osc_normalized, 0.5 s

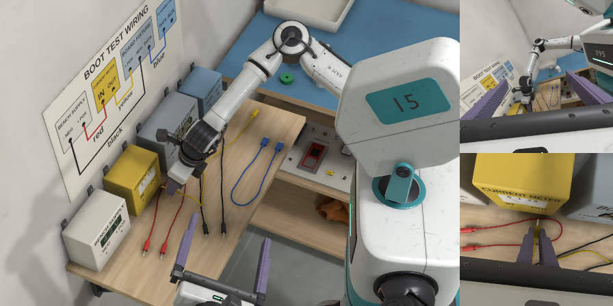R 577 -223 44, 36 -11 -93, -31 -95 -1, 11. L 378 145 402, -5 -100 -7, -95 7 -32, 128. Camera 279 835 1427, 9 -65 -75, -99 -12 -1

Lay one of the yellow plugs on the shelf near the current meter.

[-0.046, 0.013, 0.003, 0.000, 0.000, 0.000, 1.00, 0.000, 0.000, 0.000, 0.000, 0.000, 0.000, -1.00]
